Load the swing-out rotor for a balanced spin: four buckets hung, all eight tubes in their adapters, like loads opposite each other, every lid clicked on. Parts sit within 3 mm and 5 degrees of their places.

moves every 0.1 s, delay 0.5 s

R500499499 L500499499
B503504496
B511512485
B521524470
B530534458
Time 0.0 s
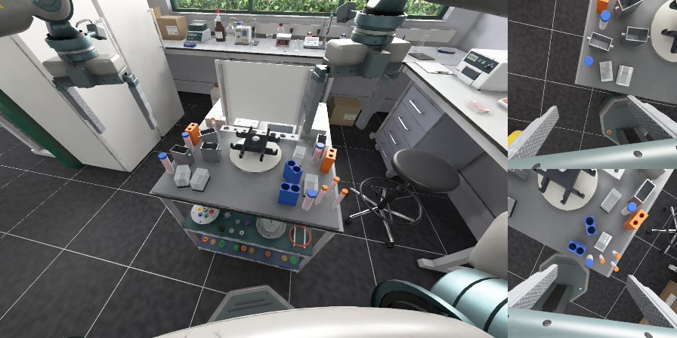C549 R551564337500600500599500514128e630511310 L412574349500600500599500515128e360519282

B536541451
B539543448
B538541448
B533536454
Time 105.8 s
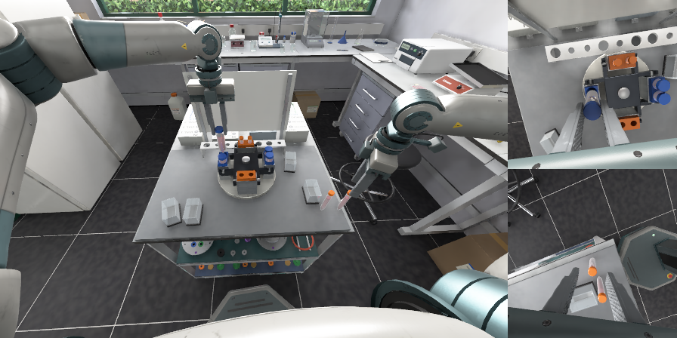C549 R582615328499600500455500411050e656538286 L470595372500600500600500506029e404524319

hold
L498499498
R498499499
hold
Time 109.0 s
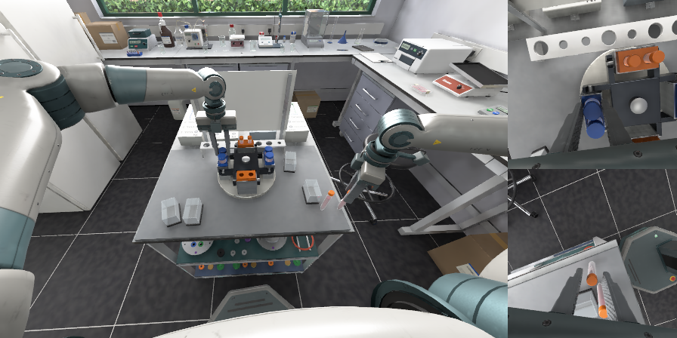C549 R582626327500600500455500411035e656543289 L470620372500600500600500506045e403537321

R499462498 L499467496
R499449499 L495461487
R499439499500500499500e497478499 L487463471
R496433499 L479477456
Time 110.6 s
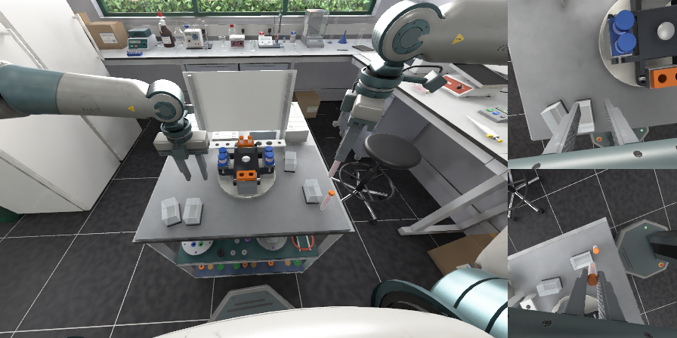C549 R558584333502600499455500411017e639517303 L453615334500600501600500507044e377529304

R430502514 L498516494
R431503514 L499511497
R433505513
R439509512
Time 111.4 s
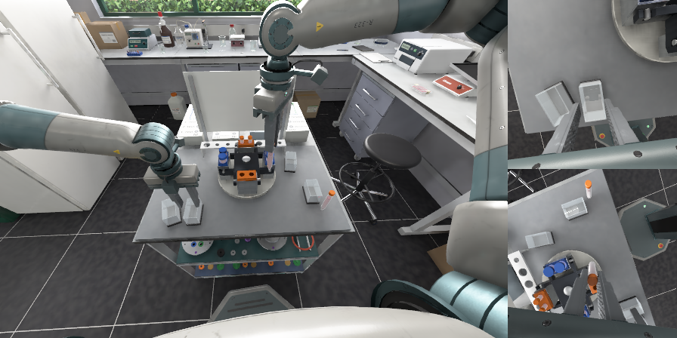C549 R511585342501600499455500411017e596505329 L447631320500600500600500507044e369538299

R493517501
R498512500
R500507499
hold
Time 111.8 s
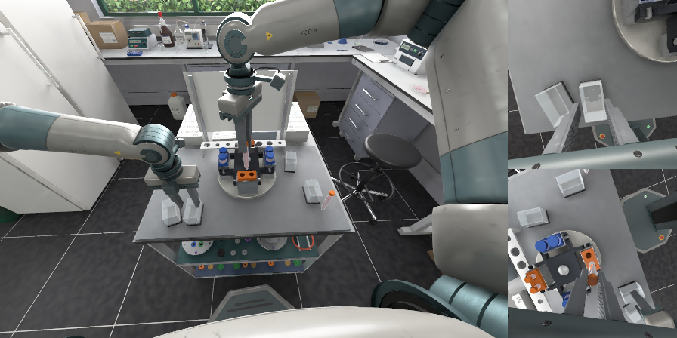C549 R495589345501600499455500411017e577506335 L447631320500600500600500507044e369539299

hold
hold
hold
hold
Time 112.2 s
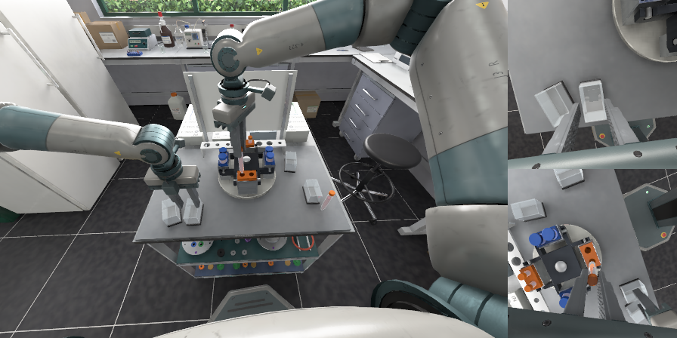C549 R490595346501600500455500411017e572509337 L447631320500600500600500507044e369539299

R502499499 L502499500
R503499499
hold
L502500499
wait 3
R500503499
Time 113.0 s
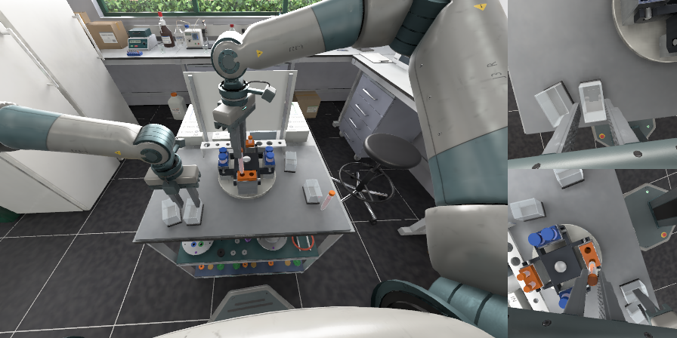C549 R490595346501600500455500411017e573510337 L447631320500600500600500507044e369539299

R499507498
R499513498
R500516498
R501523499
R501530499
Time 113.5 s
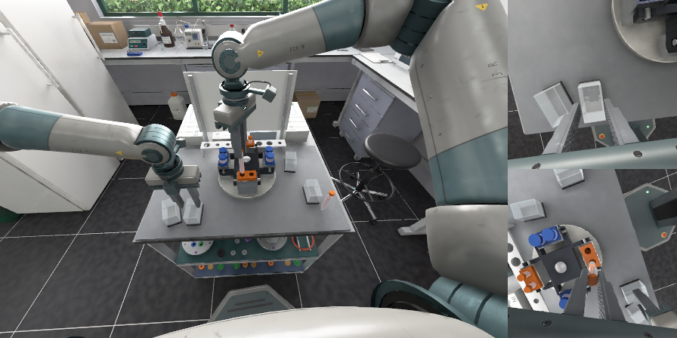C549 R491595346501600500455500411017e573510337 L448631320500600500600500507044e369539299

R501535499
R501536499e494520508
R501533499e494518507
R501528499
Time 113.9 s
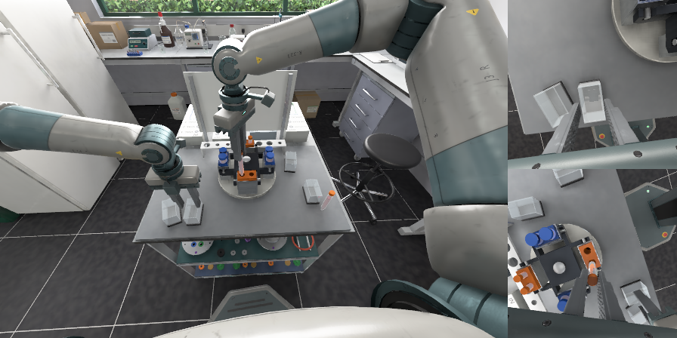C549 R490598346501600500455500411017e572512338 L448631320500600500600500507044e369539299

R501520498
R501513499
R501507499
hold
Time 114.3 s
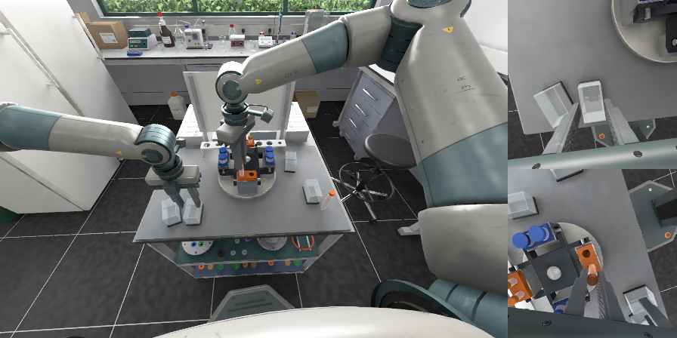C549 R490610346501600499455500411017e571518341 L447631320500600500600500507044e369539299

R500500499
hold
hold
R501500499501500500515
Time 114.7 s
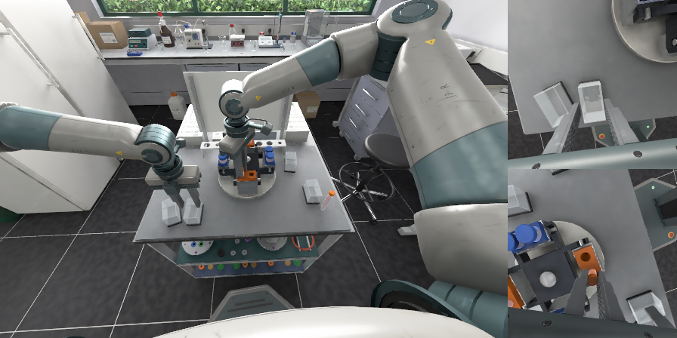C549 R490619346501600500455500411017e570522342 L448631320500600500600500507044e369539299

hold
hold
hold
R500495499
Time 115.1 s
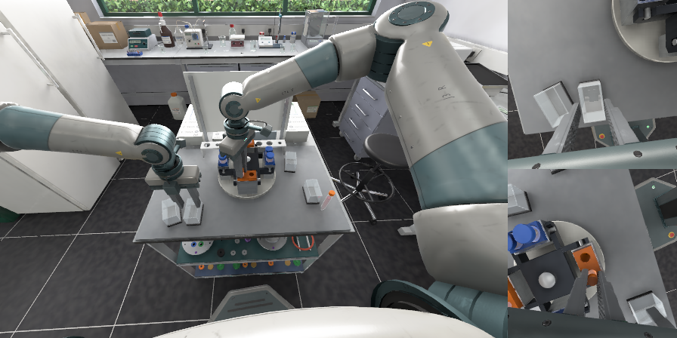C549 R490619346501600500455500411017e569522343 L447631320500600500600500507044e369539299

R500489499
R502477499
R504465498
R515458495
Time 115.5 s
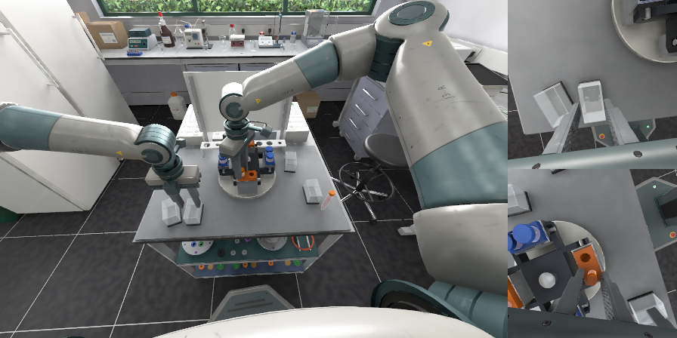C549 R490620346501600500455501411032e569522342 L447631320500600500600500507044e369539299

R532459491e535477486
R549468486e550482483
R561482484e560490482
R566494482e564499481
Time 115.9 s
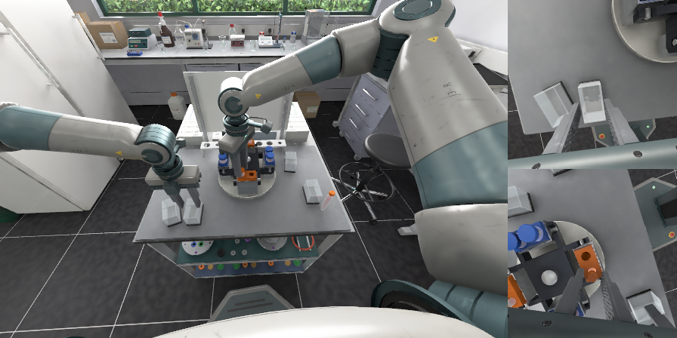C549 R490615346501600501455501411032e570520342 L448631320500600500600500507044e369539299

R567503482499501500500e565506480
R567507481e565510477
R567508481e565512473
R567508481e564515470 L500499499
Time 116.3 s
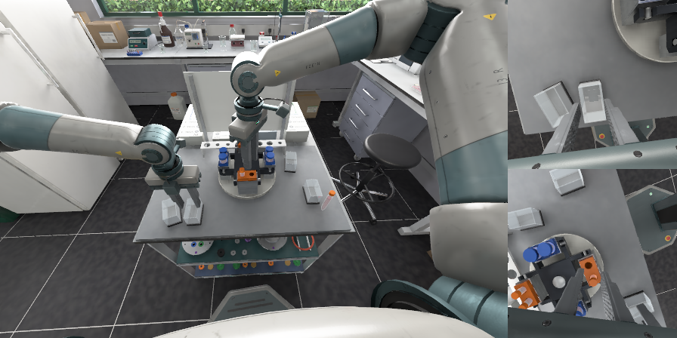C549 R501602343501600501455501411032e580512338 L448631320500600500600500507044e369539299

R567508481e563518466
R566509482e563520462
R563510482e558523460
R558512483e552524460
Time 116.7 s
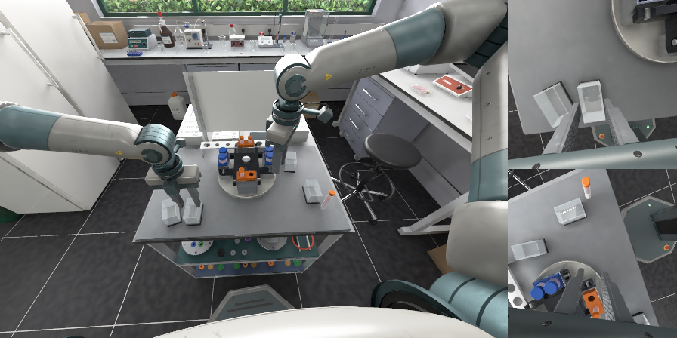C549 R523603338500600501454500411032e602513330 L447631320500600500600500507044e369539299

R550513485e545524463
R539514488e535521470
R529514492
R518514494
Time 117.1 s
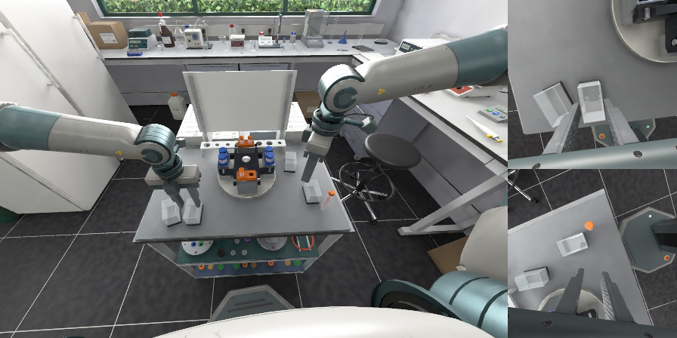C549 R543606333500600500454500411032e625518319 L447631320500600500600500507044e369539299

R509513497
R504510498500500500500
hold
hold
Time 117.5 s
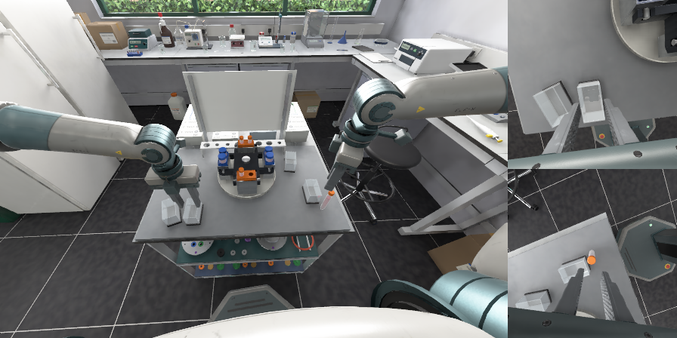C549 R562611328500600500454500411032e642527306 L447631320500600500600500507044e368539300

hold
R499499498
hold
R499500499500500500504
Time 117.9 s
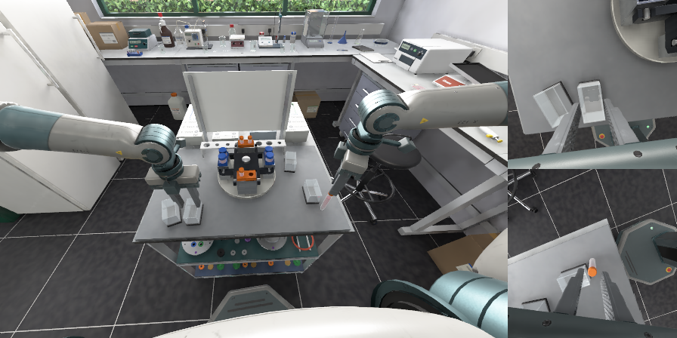C549 R566615327500600500454500411032e645531302 L447631320500600500600500507044e369539300

R499505499
R498511499500499499500
R498519499
R499523499
R499522499
R500516499
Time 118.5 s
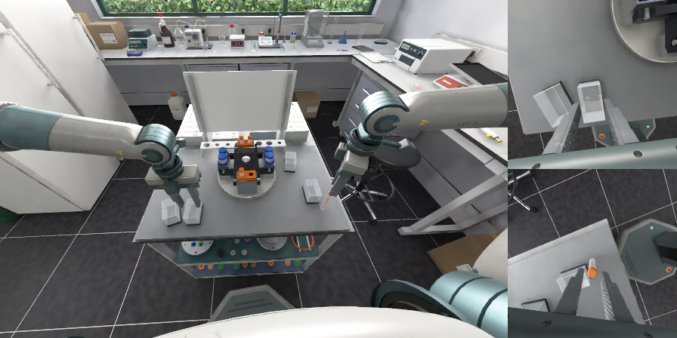C549 R566616327500600500454500411035e646531302 L447631320500600500600500507044e369539300

R500509499e498502503
hold
hold
R499499499
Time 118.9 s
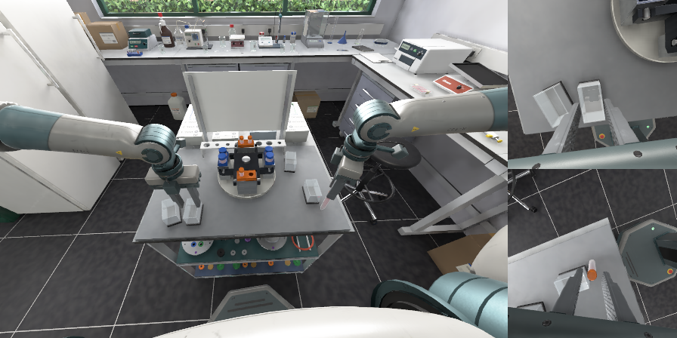C549 R566621327501600500455500411036e645534304 L447631320500600500600500507044e369539300

hold
hold
hold
hold
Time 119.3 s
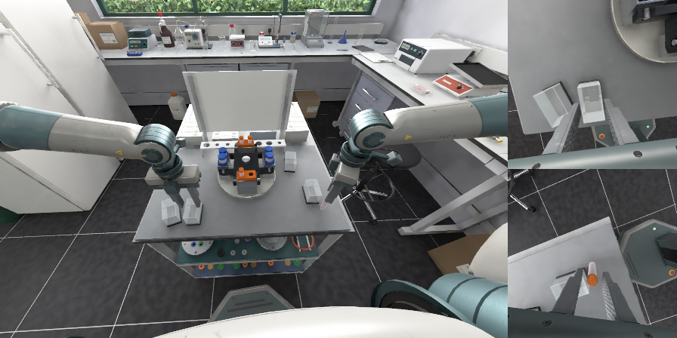C549 R566626327501600500455500411036e644535305 L447631320500600500600500507044e369539300

R498499499
hold
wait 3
R500499498500500500464
hold
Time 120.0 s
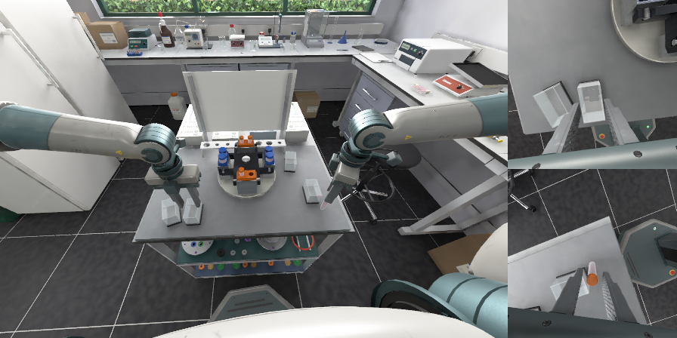C549 R566626327501600500455500411036e644535305 L447631320500600500600500507044e369539300

hold
R499499499
R499495499
R499489499
R499477499
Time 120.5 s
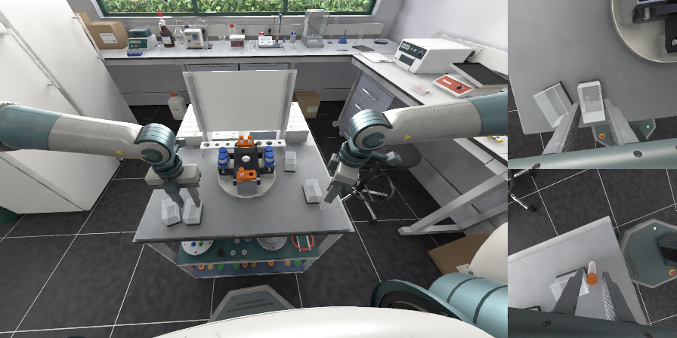C549 R566626327501600500455500411034e644535306 L447631320500600500600500507044e369539300

R500464499
R496451500e499478494
R489442502500500500500e493469498
R476442506e480462510
R461449511e466460524
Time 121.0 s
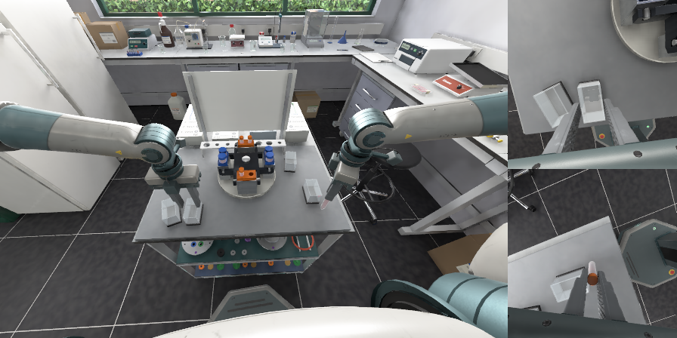C549 R566625327501600500455500411017e644534305 L447631320500600500600500507044e369539299

R448461515e453462535
R440472517e444466540
R436480518e440471540
R434484518e438476538
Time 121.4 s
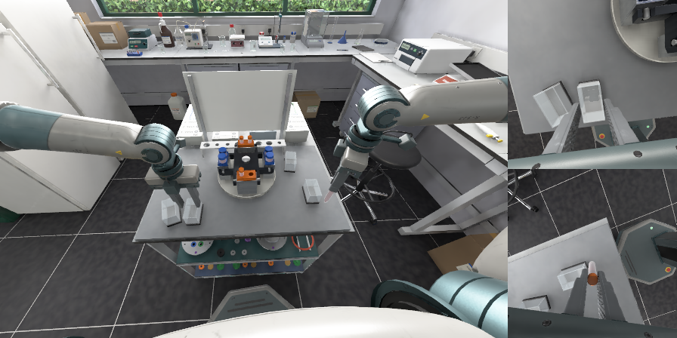C549 R564610328500600500455500411017e644528303 L447631320500600500600500507044e368539300

R434486518e437480535
R433487518e437484531
R434489518e437488528
R435491519e438492525
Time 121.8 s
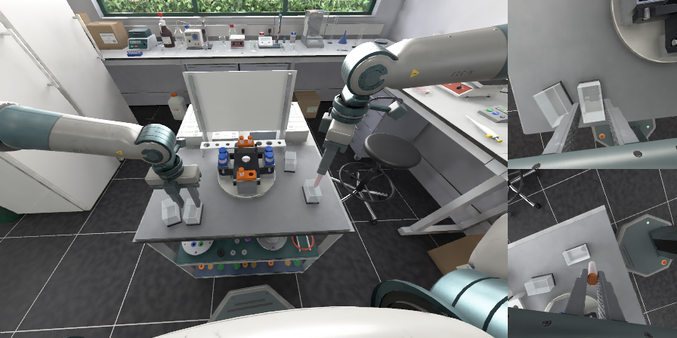C549 R550596332501600500455500411017e630515312 L447631320500600500600500507044e369539300

R440495517501500501500e443496521
R448501515
R460508511
R472512508
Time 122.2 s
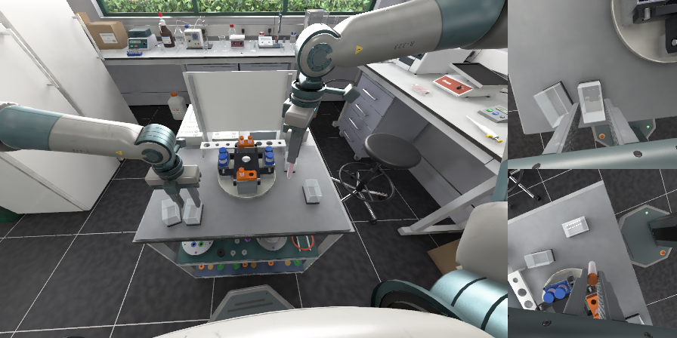C549 R527591338501600500455500411017e609507324 L447631320500600500600500507044e369539300

R484515504
R493515502
R498511500
R500506499
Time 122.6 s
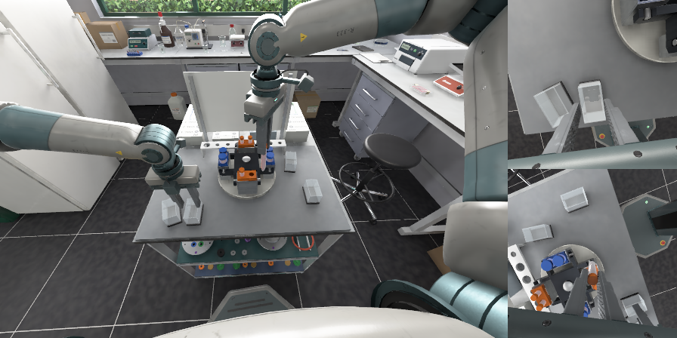C549 R507589344501600500455500411017e588504331 L447631320500600500600500507044e369539299

hold
hold
hold
hold
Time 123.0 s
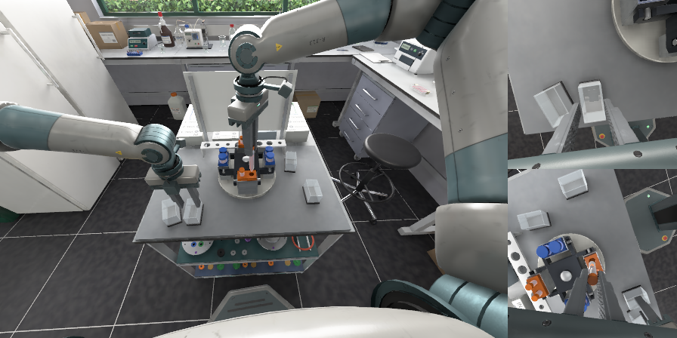C549 R499594347500600500455500411017e581507335 L447631320500600500600500507044e369539299

hold
R502500499
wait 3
R501499499
hold
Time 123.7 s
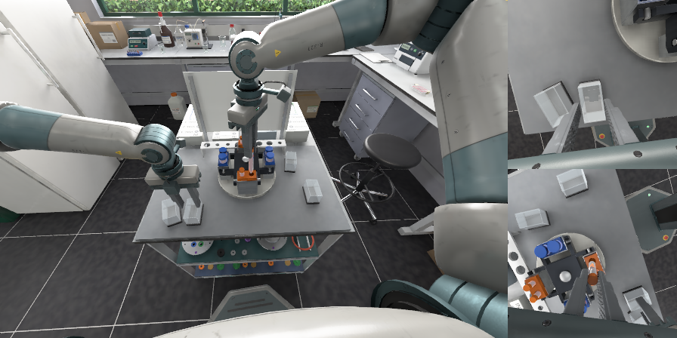C549 R498595347500600500455500411017e580508335 L447631320500600500600500507044e369539299

hold
L501499499500500500517
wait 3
R501501499 L500502499
R500505499 L500508499500499500500
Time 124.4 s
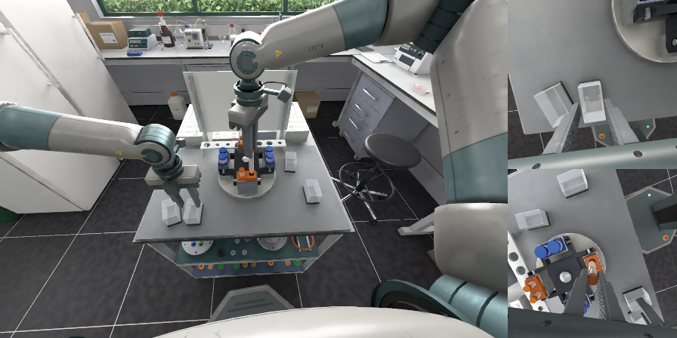C549 R499596347500600500455500411017e581508335 L447631320500600500600500507044e369539299

R500510498 L500516498
R500514498 L500523498
R501520499 L501525498
R501527499 L501521499
R501533499e495517508 L501513499
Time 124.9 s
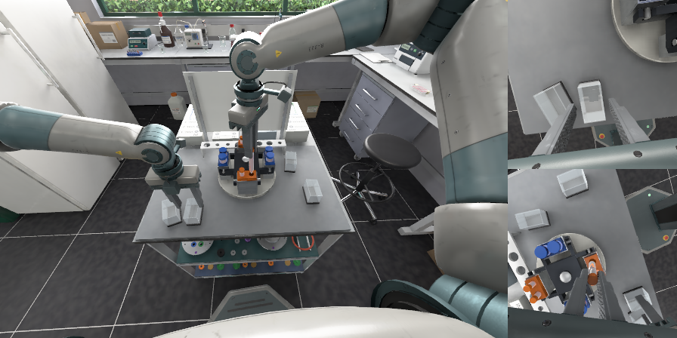C549 R499596347500600500455500411017e581508335 L447632320500600500600500507061e369539299

R500536498e494518509 L501506499
R501534499e494518508
R501530499 L500500499
R501523499
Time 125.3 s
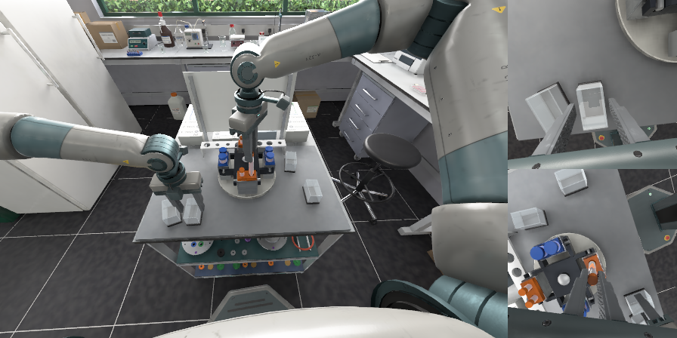C549 R499601347500600500455500411017e580510337 L447639320500600500600500508061e369544300

R501516499
R500509499
hold
L501499499
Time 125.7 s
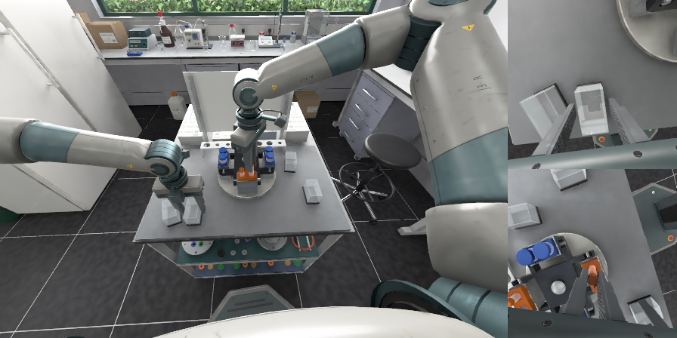C549 R499613347500600500455500411017e578516339 L447642320500600500600500508061e370546301

R501500499
hold
hold
R501499499500500500515 L501499499500500500460
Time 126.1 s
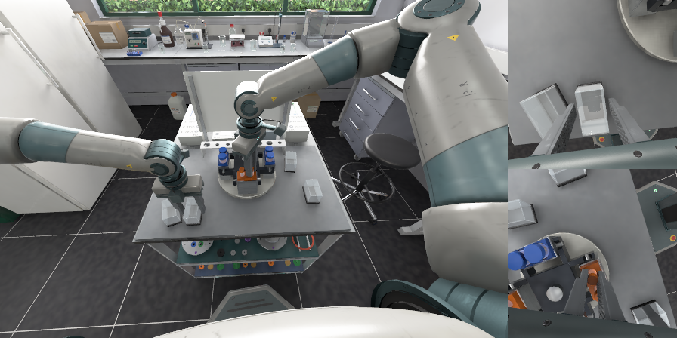C549 R499619347500600500455500411017e577520341 L447642320500600500600500508061e369546301

L501499499500500500460
L501499499500500500460
L500499499500500500490
R500496499 L500495499500500500490
R500489499 L500489499500500500490
R501478499500501500500 L501476499
